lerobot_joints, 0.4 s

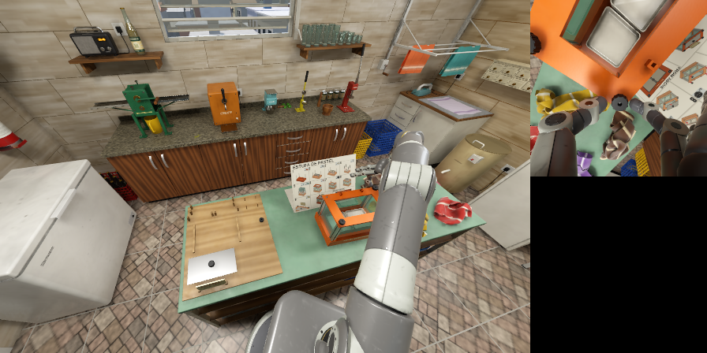R joints 5 61 -17 49 -7 85 -109, 784 -155 240, 1 1 -100, 42 91 2, 35, tips 0 -30 176, 30 125 157, 0 28 178, -30 125 157. Torso joints 924. Base. Camera 17 184 935, 66 24 -72, 34 -94 0
{"j1.pos": 5.2, "j2.pos": 60.8, "j3.pos": -17.5, "j4.pos": 49.5, "j5.pos": -7.4, "j6.pos": 84.7, "j7.pos": -108.9, "grip.pos": 23, "thumb_x.pos": 0.0, "thumb_y.pos": -30.5, "thumb_z.pos": 176.0, "index_x.pos": 30.3, "index_y.pos": 124.8, "index_z.pos": 156.7, "middle_x.pos": 0.0, "middle_y.pos": 27.7, "middle_z.pos": 178.3, "ring_x.pos": -30.3, "ring_y.pos": 124.7, "ring_z.pos": 156.8, "t1.pos": 923.9, "forward.pos": 0.0, "left.pos": 0.0, "turn_left.pos": 0.0}

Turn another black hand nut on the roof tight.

{"j1.pos": 7.3, "j2.pos": 60.7, "j3.pos": -12.4, "j4.pos": 48.7, "j5.pos": -12.4, "j6.pos": 85.2, "j7.pos": -141.2, "grip.pos": 23, "thumb_x.pos": 0.0, "thumb_y.pos": -30.5, "thumb_z.pos": 176.3, "index_x.pos": 30.3, "index_y.pos": 124.8, "index_z.pos": 156.7, "middle_x.pos": 0.0, "middle_y.pos": 27.6, "middle_z.pos": 178.4, "ring_x.pos": -30.3, "ring_y.pos": 124.4, "ring_z.pos": 157.1, "t1.pos": 924.1, "forward.pos": 0.0, "left.pos": 0.0, "turn_left.pos": 0.0}
